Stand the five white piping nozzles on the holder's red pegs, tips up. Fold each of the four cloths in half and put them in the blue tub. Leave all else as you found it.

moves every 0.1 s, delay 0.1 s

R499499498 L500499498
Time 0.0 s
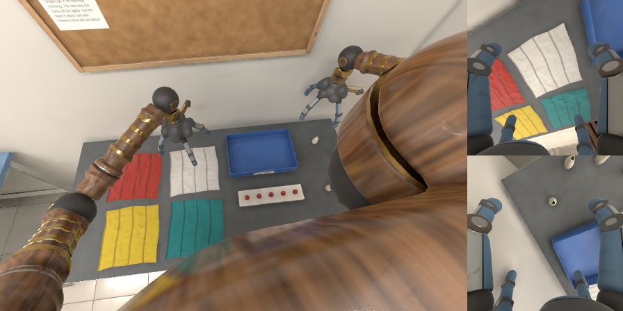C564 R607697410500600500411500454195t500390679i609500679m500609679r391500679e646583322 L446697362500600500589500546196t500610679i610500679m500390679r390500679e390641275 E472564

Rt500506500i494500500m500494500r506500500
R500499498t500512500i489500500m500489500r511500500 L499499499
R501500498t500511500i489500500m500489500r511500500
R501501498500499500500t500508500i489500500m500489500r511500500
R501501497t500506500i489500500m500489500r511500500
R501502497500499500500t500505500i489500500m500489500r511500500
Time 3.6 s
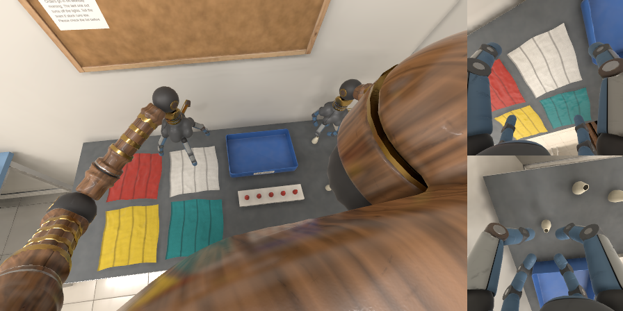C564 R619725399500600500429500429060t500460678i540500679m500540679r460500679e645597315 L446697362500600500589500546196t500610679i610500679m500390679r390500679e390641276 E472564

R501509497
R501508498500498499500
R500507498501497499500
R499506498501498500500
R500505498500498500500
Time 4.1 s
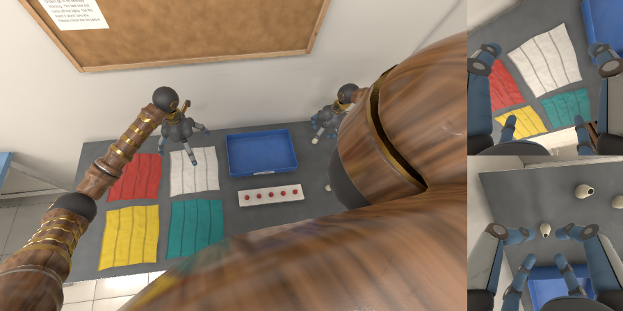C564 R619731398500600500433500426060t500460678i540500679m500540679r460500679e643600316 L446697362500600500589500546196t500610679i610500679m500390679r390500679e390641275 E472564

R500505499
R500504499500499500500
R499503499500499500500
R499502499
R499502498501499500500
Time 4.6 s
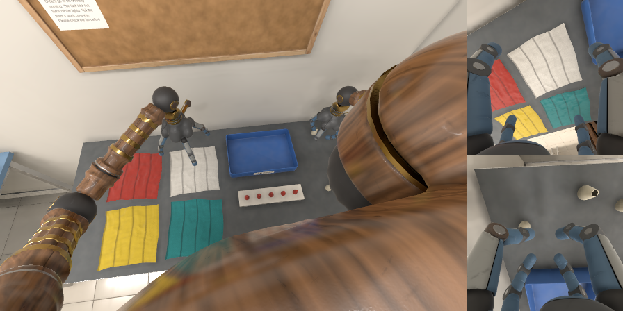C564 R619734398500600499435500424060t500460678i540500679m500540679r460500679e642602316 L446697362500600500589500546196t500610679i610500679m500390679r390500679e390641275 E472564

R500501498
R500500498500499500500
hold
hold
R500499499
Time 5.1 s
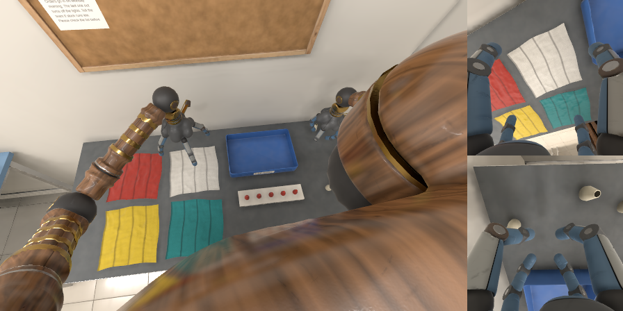C564 R619735398500600500436500423060t500460678i540500679m500540679r460500679e642602316 L446697362500600500589500546196t500610679i610500679m500390679r390500679e390641275 E472564

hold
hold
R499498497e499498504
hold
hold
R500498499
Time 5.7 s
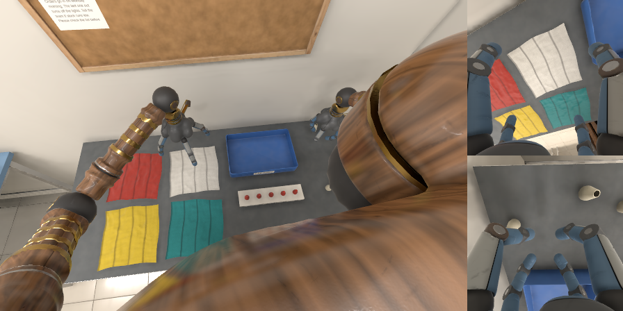C564 R619735398500600500436500423060t500460678i540500679m500540679r460500679e642601317 L446697362500600500589500546196t500610679i610500679m500390679r390500679e390641275 E472564

hold
R500499500t500502500i497500500m500497500r503500500
R500499503t500503499i494500498m500494498r506500498
R501499509t500512495i481500492m500481492r519500492
R502498518t500502500i497500499m500497499r503500499
R502498526t500507498i489500496m500489496r511500496
R502499529t500495503i509500504m500509504r491500504
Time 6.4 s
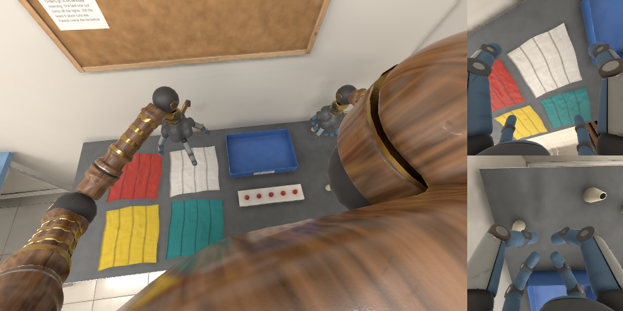C564 R620735403500600500436500423039t500468676i527500674m500527674r473500674e640602320 L446697362500600500589500546196t500610679i610500679m500390679r390500679e390641276 E472564

R502500528
R503503526
R503506522i504500502m500504502r496500502
R501509512i502500501r498500501
R500508503
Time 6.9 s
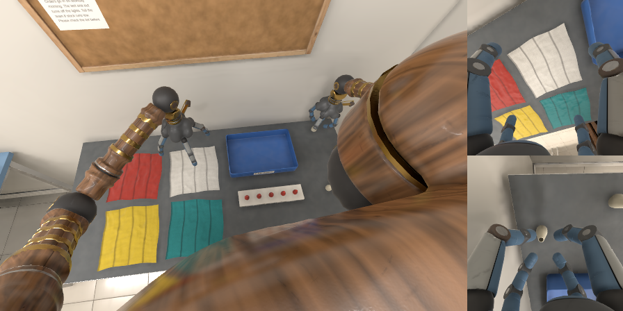C564 R622737418499600499436499423052t500464679i536500678m500536678r464500678e631607332 L446697362500600500589500546196t500610679i610500679m500390679r390500679e390641275 E472564

R500504499
hold
hold
hold
R499501498
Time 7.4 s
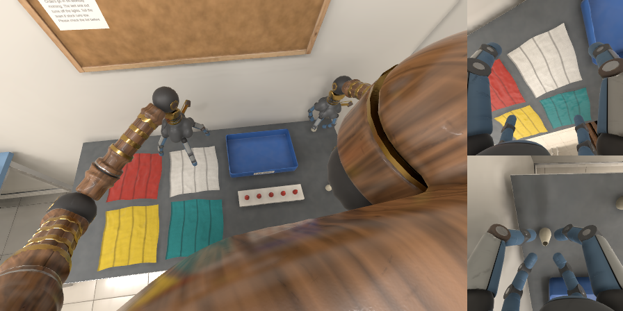C564 R622739419500600500436500423053t500463679i537500679m500537679r463500679e629609333 L446697362500600500589500546196t500610679i610500679m500390679r390500679e390641275 E472564

R499504498
R499508499e491505506
R499511499501500500500e490507507
R499513498
R499514498
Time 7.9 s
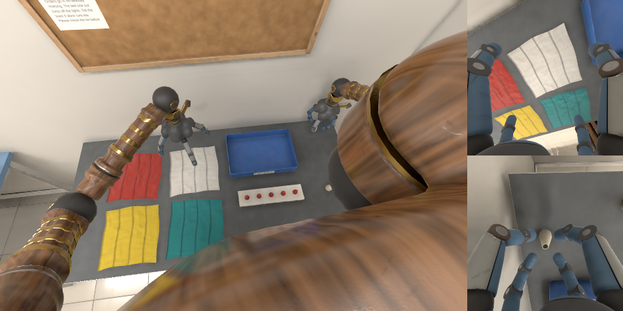C564 R622743419500600500436500423053t500463679i537500679m500537679r463500679e627611334 L446697362500600500589500546196t500610679i610500679m500390679r390500679e390641275 E472564

R499514499
R499513498
R499511498
R499508498
R499504499
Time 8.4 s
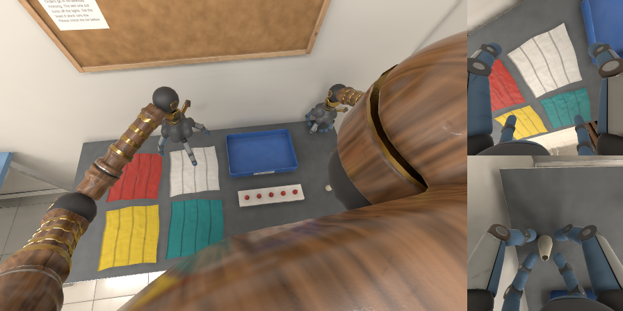C564 R622751419500600500436500423053t500463679i537500679m500537679r463500679e622616335 L446697362500600500589500546196t500610679i610500679m500390679r390500679e390641275 E472564

R500502499
hold
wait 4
R499498498
hold
hold
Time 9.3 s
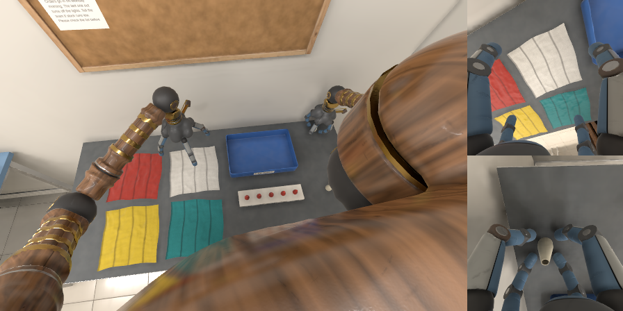C564 R622753419500600500436500423053t500463679i537500679m500537679r463500679e620618336 L446697362500600500589500546196t500610679i610500679m500390679r390500679e390641275 E472564

Rt500502500i497500500m500497500r503500500
Rt500505500i495500500m500495500r505500500
Ri495500500m500494500r505500500
Rt500505500i495500500m500494500r505500500
Rt500505500i495500500m500494500r505500500
Rt500505500i495500500m500494500r505500500
Rt500505500i495500500m500494500r505500500
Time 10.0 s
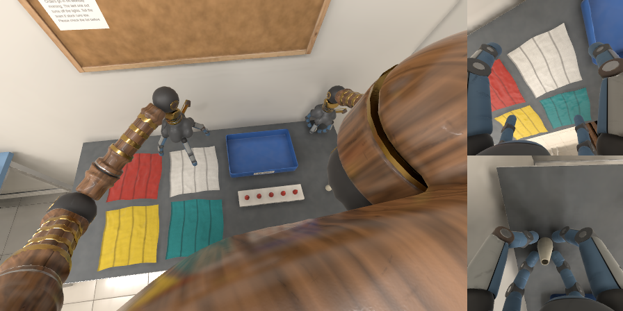C564 R622753419500600500436500423039t500470679i530500679m500529679r470500679e620618335 L446697362500600500589500546196t500610679i610500679m500390679r390500679e390641275 E472564

Rt500505500i495500500m500494500r505500500
Rt500505500i494500500m500494499r506500500
Rt500502500i494500500m500497499r506500500
Rt500499500i494500500m500499499r506500500
Rt500503499i497500498m500495498r504500498
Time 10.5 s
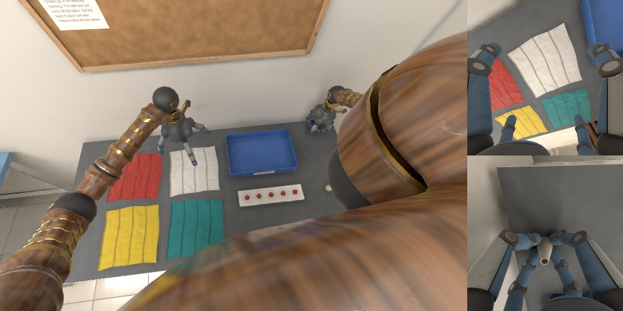C564 R622753419500600500436500423028t500476679i523500680m500524680r476500680e620618336 L446697362500600500589500546196t500610679i610500679m500390679r390500679e390641275 E472564

R499499499t500507497i493500495m500490495r508500495
Rt500508496i491500494m500488495r510500494
hold
hold
hold
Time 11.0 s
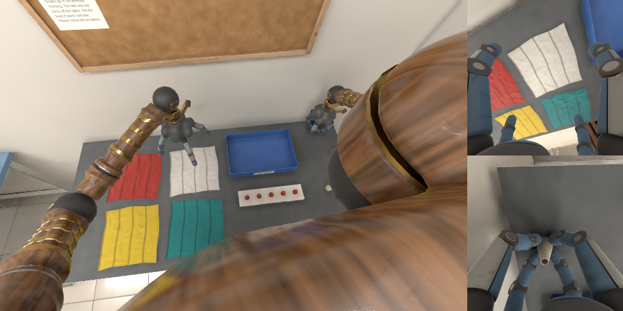C564 R622753419500600500436500423026t500477679i522500679m500522679r478500679e620618336 L446697362500600500589500546196t500610679i610500679m500390679r390500679e390641275 E472564

Rm499490495e495509497
Re493516493
Re492517492
Re491516493
Re491516494
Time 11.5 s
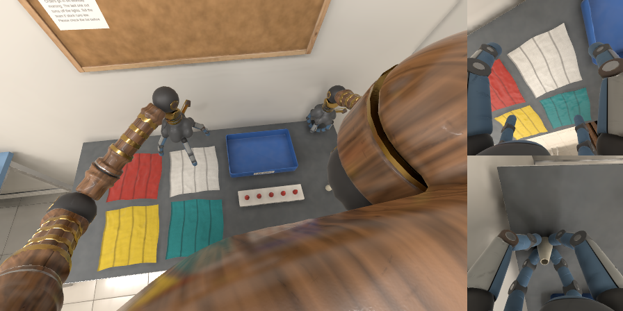C564 R622753419500600500436500423026t500477679i522500679m500522679r478500679e619622332 L446697362500600500589500546196t500610679i610500679m500390679r390500679e390641275 E472564

Re490515494
Re489515495
Re488514496
Re488514497
Re487513497
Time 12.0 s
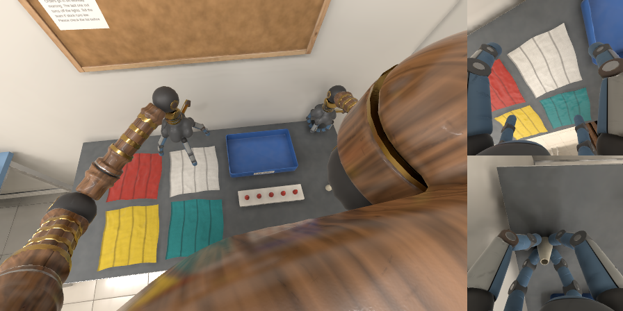C564 R622753419499600500436500423026t500477679i522500679m500522679r478500679e616630327 L446697362500600500589500546196t500610679i610500679m500390679r390500679e390641275 E472564

Re486513498
Re486512499
Ri491501496r509498495e486512499
Re486511500
Re485510501
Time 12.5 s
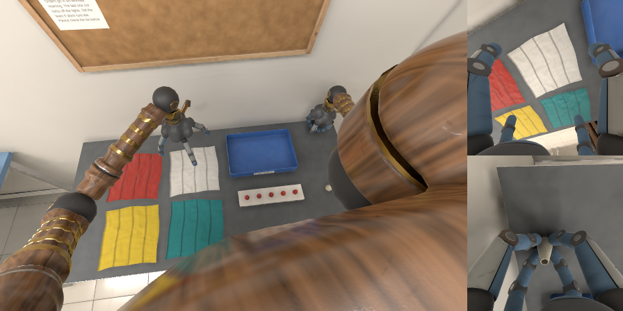C564 R622753419499600500436500423026t500477679i522500679m500522679r477500679e610638324 L446697362500600500589500546196t500610679i610500679m500390679r390500679e390641275 E472564

Re485509501
Re485509502
Re486508503
Re486507503
Re485506503
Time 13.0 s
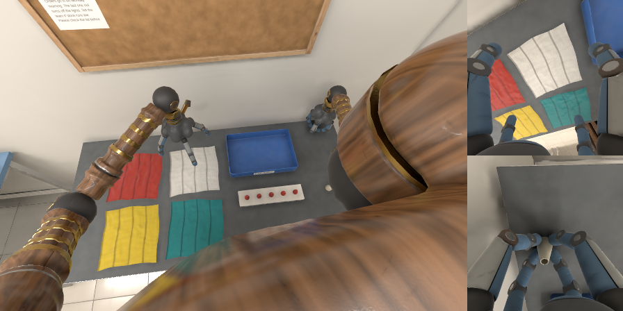C564 R622753419499600500436500423026t500476679i522500679m500522679r477499679e603644323 L446697362500600500589500546196t500610679i610500679m500390679r390500679e390641275 E472564

R499498499e485506504
R499497498e489504504
R499495498
R499491499
R500487499
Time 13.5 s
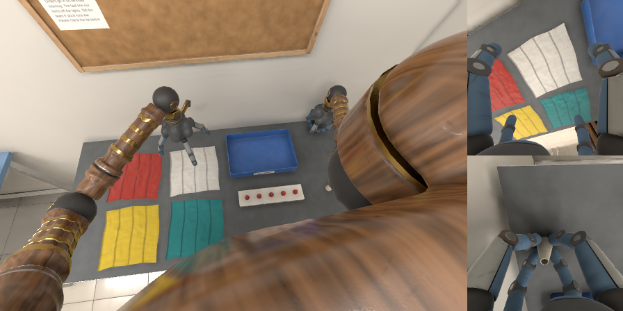C564 R622752419500600500436500423026t500476679i522500679m500522679r477499679e597648322 L447697362500600500589500546196t500610679i610500679m500390679r390500679e390641275 E472564

R500482498
R500479498t500507497m501490495r510500495
R499475498
R496471496
R492469492
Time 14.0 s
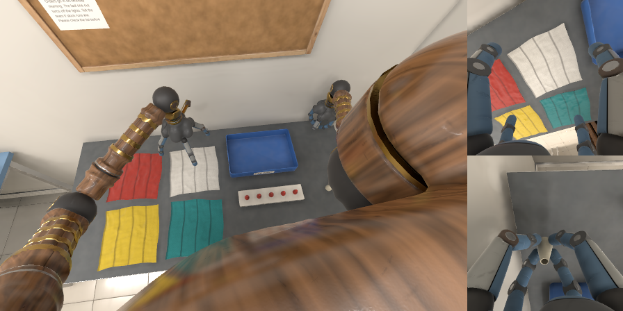C564 R622743419500600501436501423026t500476679i522500679m500522679r477500679e599649318 L446697362500600500589500546196t500610679i610500679m500390679r390500679e390641275 E472564

R488469487
R482472480
R475480474
R471489470
R470496469499500500500
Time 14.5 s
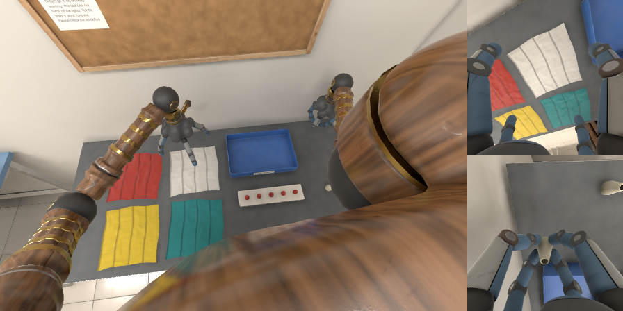C564 R614728411500600501436501423026t500476679i522500679m500522679r477500679e595656307 L446697362500600500589500546196t500610679i610500679m500390679r390500679e390641275 E472564

R469499469
R469500469
R469500469e456518479
R469500469e447517481
R468501468e446513481
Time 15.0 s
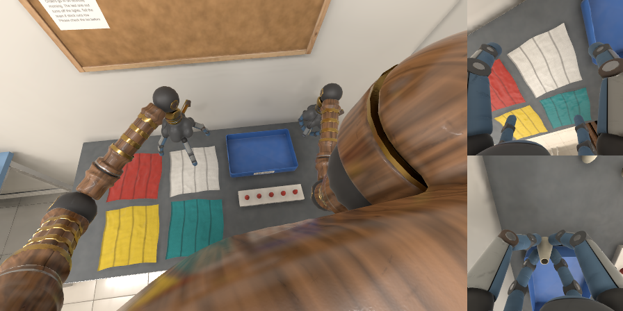C564 R598727395500600502436501423026t500476679i522500679m500522679r477500679e576667292 L447697362500600500589500546196t500610679i610500679m500390679r390500679e390641276 E472564

R468500468e450509481
R469501468
R470501468
R470500468
R470500468
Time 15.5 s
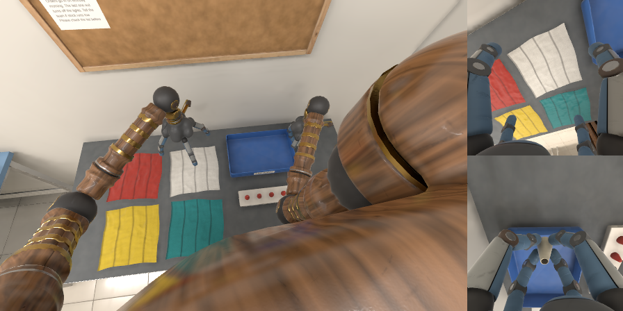C564 R582727379500600501436501423026t500476679i522500679m500522679r477500679e548672280 L447697362500600500589500546196t500610679i610500679m500390679r390500679e391641276 E472564

R469500469e468498474
R469500469e472496472
R470500469
R470500469
R470499469
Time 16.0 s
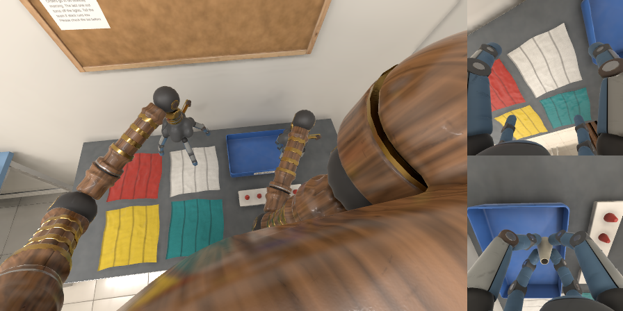C564 R566727362500600501436501423026t500476679i522500679m500522679r477500679e527670265 L447697363500600500589500546196t500610679i610500679m500390679r390500679e391641276 E472564

R470499469e469489473
R470500469e469487473
R470500469e472485472
R471500469e482485468
R471500469e492487465
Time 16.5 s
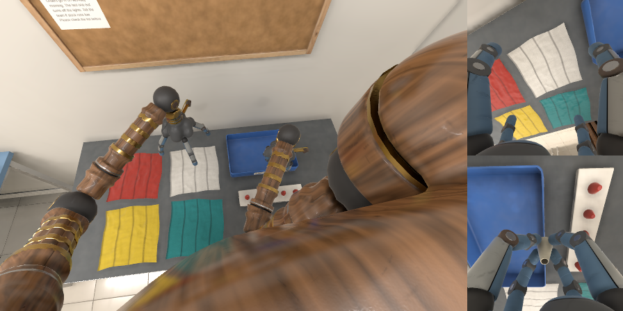C564 R550727346500600501436501423026t500476679i522500679m500522679r477500679e510663249 L447697363500600500589500546196t500610679i610500679m500390679r390500679e391641276 E472564

R471500470e491485466
R471500469e475478472
R472499470m500491496r509499496e459470479
R472500471e456467483
R473500474e462468484
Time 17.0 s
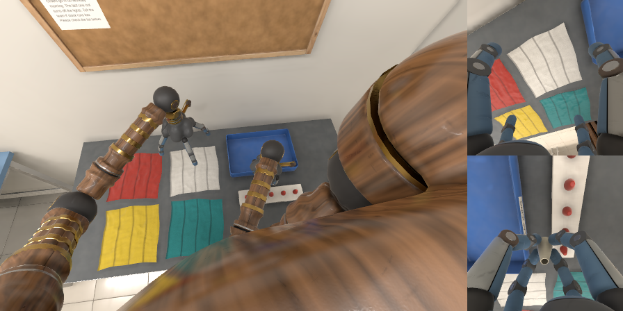C564 R533727330500600501436500423026t500476679i522500679m500522679r477500679e497651232 L447697363500600500589500546196t500610679i610500679m500390679r390500679e391641277 E472564

R476500475e469470484
R480501477e476473486
R483505481e480476490
R487509485e484482495
R491513490e491491498
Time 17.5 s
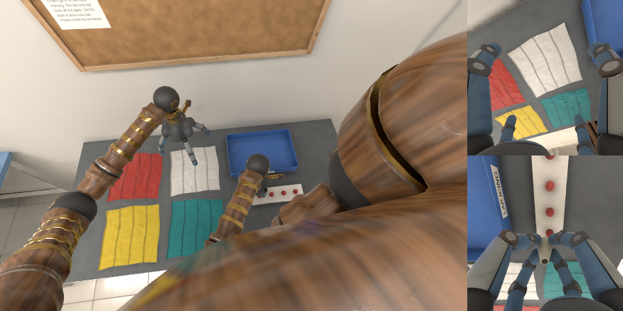C564 R521728318500600501436501423026t500477679i522500679m500522679r477500679e482635224 L447697363500600500589500546196t500610679i610500679m500390679r390500679e391641277 E472564

R496515494e498499500
R499514497
R500510499
R501507500
R501504499
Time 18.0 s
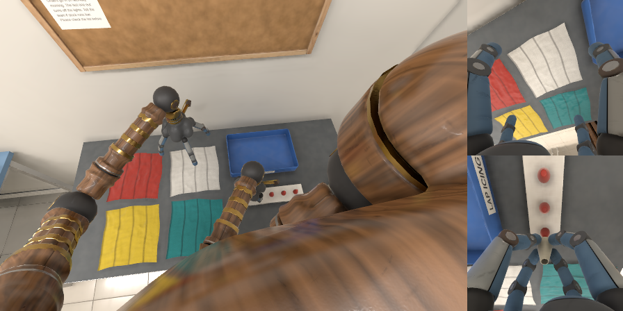C564 R518735315500600500436501423026t500477679i522500679m500522679r477500679e480633223 L447697363500600500589500546196t500610679i610500679m500390679r390500679e391641277 E472564

hold
hold
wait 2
R501500500
R503501500
R503501500
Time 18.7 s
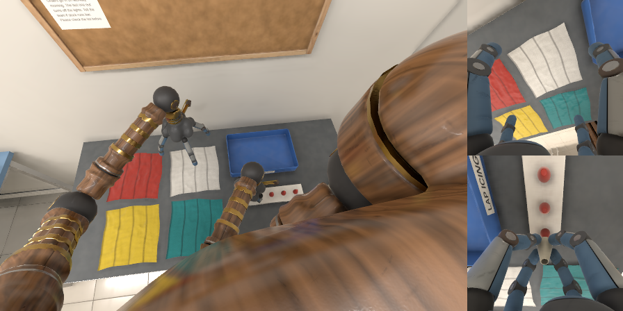C564 R518736315500600500436501423026t500477679i522500679m500522679r477500679e481633223 L447697363500600500589500546196t500610679i610500679m500390679r390500679e391641277 E472564

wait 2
R501500500
R501501500
R501502499
R501504499
R502505500e499501504
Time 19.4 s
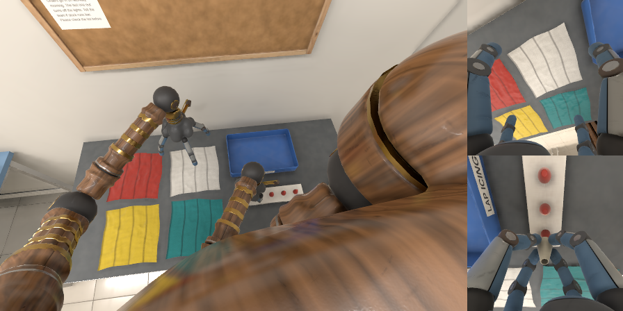C564 R518737315500600500436500423026t500477679i522500679m500522679r477500679e481634223 L447697363500600500589500546196t500610679i610500679m500390679r390500679e391641277 E472564

R502505500e498501505
R501505500
R501506499
R501506499
R501505499
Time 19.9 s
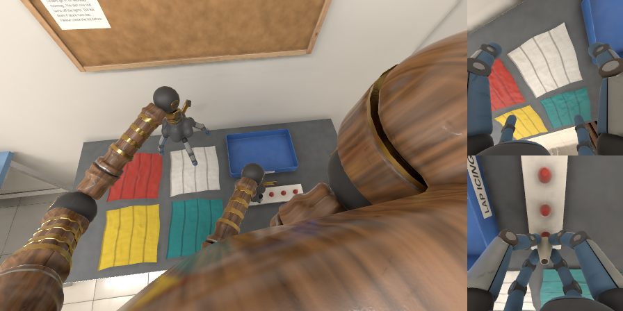C564 R519740315500600500436500423026t500477679i522500679m500522679r477500679e482635224 L447697363500600500589500546196t500610679i610500679m500390679r390500679e391641277 E472564

R501505499
R500505499
R500505500
R501505500
R501506500
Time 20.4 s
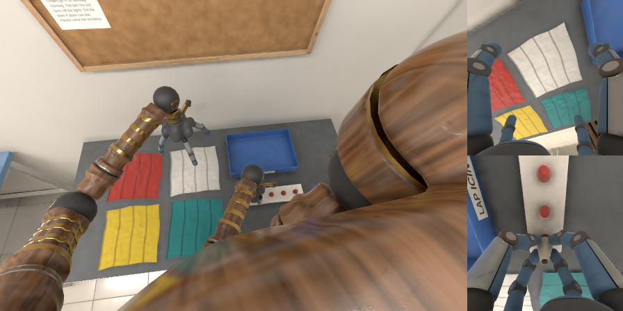C564 R519744315500600500436500423026t500477679i522500679m500522679r477500679e483636224 L447697363500600500589500546196t500610679i610500679m500390679r390500679e391641277 E472564

R501506500
R501505499e506505500
R501505499e507506500
R501504499
R501503499
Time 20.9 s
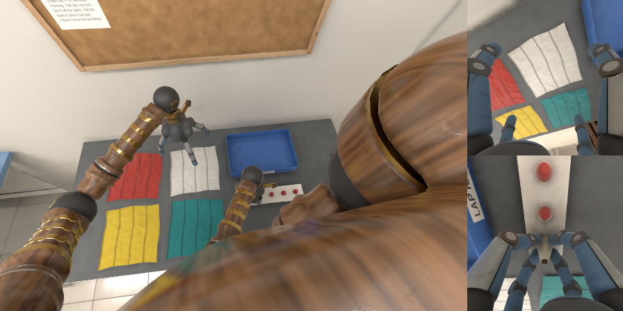C564 R519747315500600500436500423026t500477679i522500679m500522679r477500679e485638224 L447697363500600500589500546196t500610679i610500679m500390679r390500679e391641277 E472564

R501502500
R501501500
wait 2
R501501499
R501502499t500505498i493500497m499493497r507499497
Rt500502499i498500499m500498499r503500499
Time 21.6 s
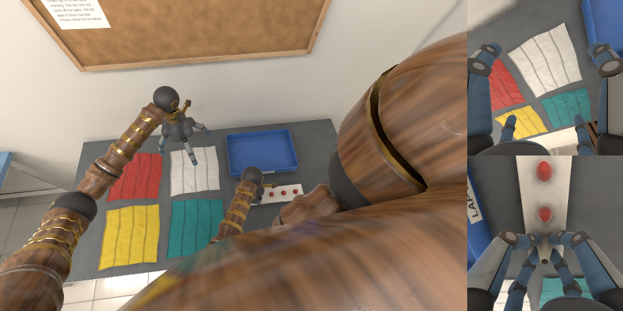C564 R519748315500600500436500423026t500477679i522500679m500522679r477500679e486638224 L447697363500600500589500546196t500610679i610500679m500390679r390500679e391641277 E472564

Rt500499500i501500500m500501500r499500500
Rt500499500i501500500m500501500r499500500
Rt500498500i502500500m500502500r498500500
Rt500498500i502500500m500502500r498500500
Rt500494500i506500500m500507500r494500500
Rt500489500i511500500m500512500r489500500
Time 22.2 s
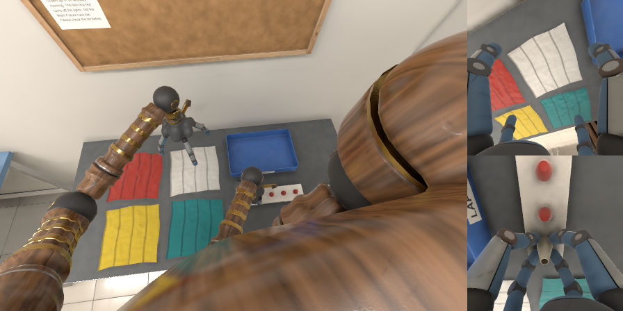C564 R519748315500600500436500423032t500474679i525500679m500525680r474500679e486638224 L447697363500600500589500546196t500610679i610500679m500390679r390500679e391641277 E472564

Ri511500500r489500500
Rm500507500
Rr497500500
hold
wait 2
R501497500
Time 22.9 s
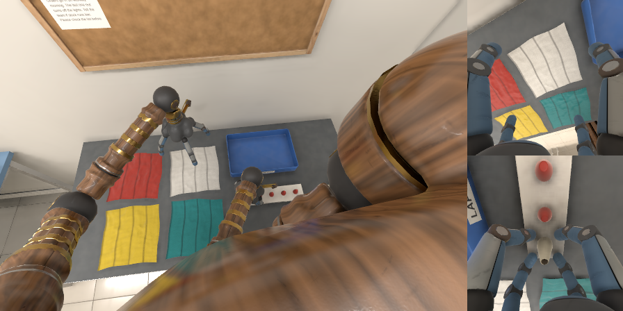C564 R519748315500600500436500423054t500463679i537500679m500537679r463500679e486638224 L447697363500600500589500546196t500610679i610500679m500390679r390500679e391641277 E472564

R501493500e496498503
R501488499e488493505
R500483499e488492504
R500478500e492493500
R502473500e495494499
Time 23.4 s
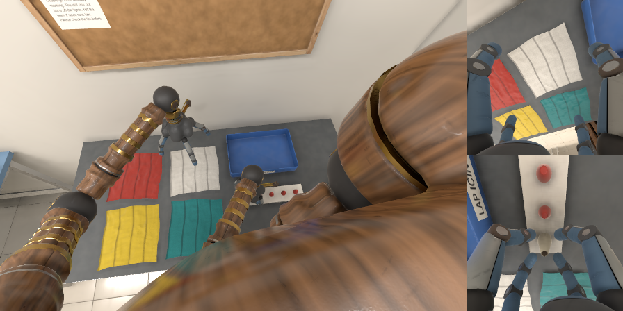C564 R519742315500600500436500423054t500463679i537500679m500537679r463500679e482636224 L447697363500600500589500546196t500610679i610500679m500390679r390500679e391641277 E472564

R509471503e498498502
R518473507e509509504
R529483513e520523510
R538494518e527532517
R542499520499500501500e533535521
